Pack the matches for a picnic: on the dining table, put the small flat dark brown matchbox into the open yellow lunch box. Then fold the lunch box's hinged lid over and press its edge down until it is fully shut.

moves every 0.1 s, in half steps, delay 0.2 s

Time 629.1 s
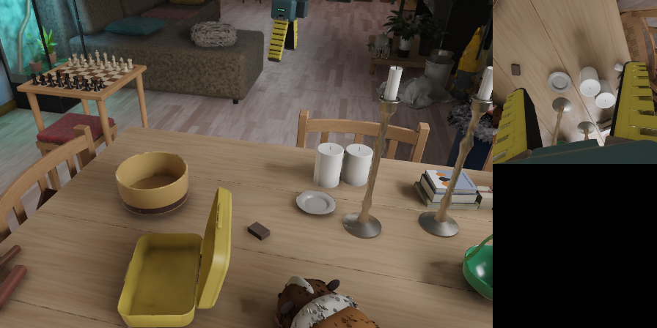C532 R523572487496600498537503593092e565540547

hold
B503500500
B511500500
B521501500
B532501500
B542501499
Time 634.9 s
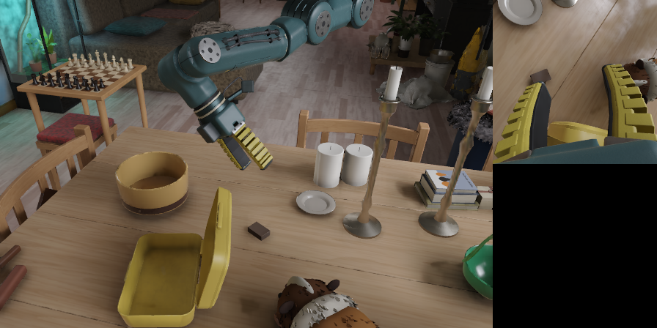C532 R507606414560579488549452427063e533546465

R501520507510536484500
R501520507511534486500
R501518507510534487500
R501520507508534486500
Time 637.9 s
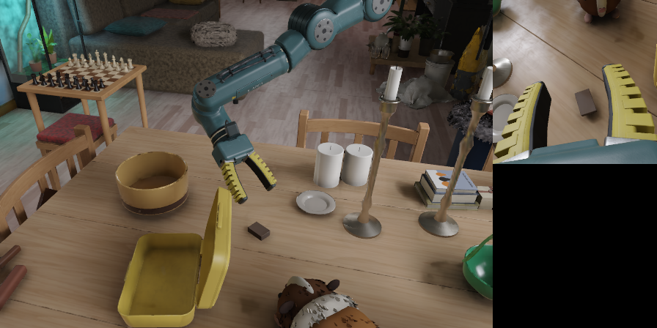C532 R508629421551558436422500437063e539555480

R500540500e501542501
R500526500e501528501
hold
hold
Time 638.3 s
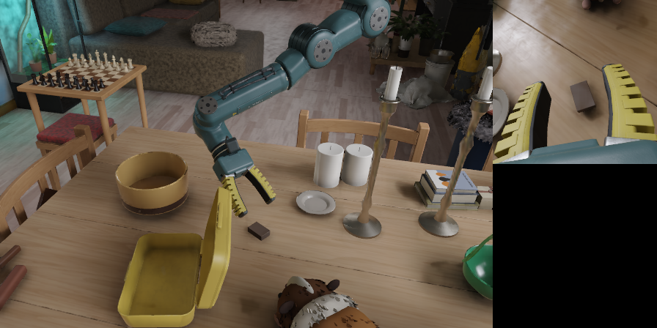C532 R509639421551557436422500437063e540565481

hold
hold
hold
R507520493500500500484
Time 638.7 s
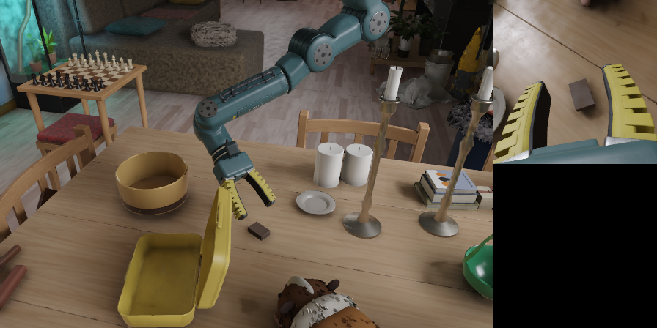C532 R509640421551558436422500437063e540567481

R514540486
R514548486500498500500
R508544489
R503534494
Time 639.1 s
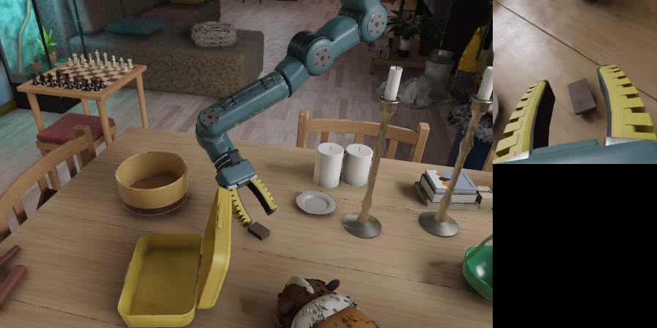C532 R511646419552557436422500437049e539568480

R503526500499500501476
R501514501
R501506499
hold
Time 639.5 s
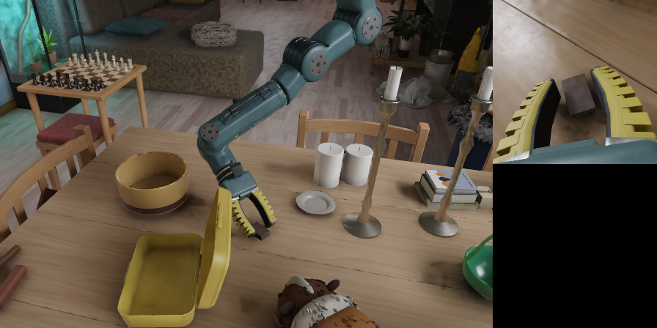C532 R511652418552557437423500436035e536571478

hold
hold
R496474499500502500500
R490444499501504499500
R476418499503506500500
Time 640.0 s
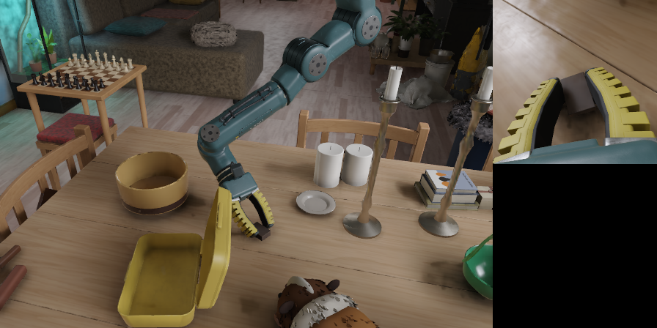C532 R512652418552557436423500436028e536572478

R459408499503512500500
R434418496504520501500
R411442496507528501500
R394466493507534501500
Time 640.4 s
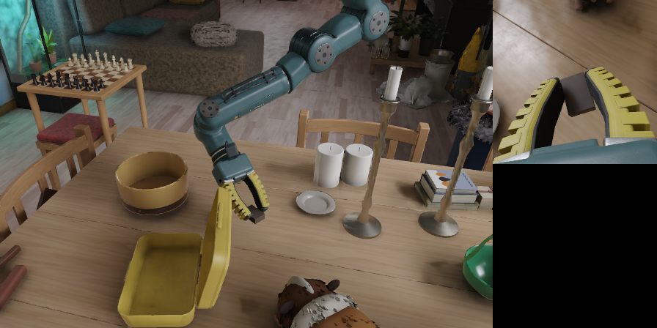C532 R506637418548559435419500441028e540566481

R388484493508538503500
R393496483510540504500
R400504468508540506500
R418512438508536506500
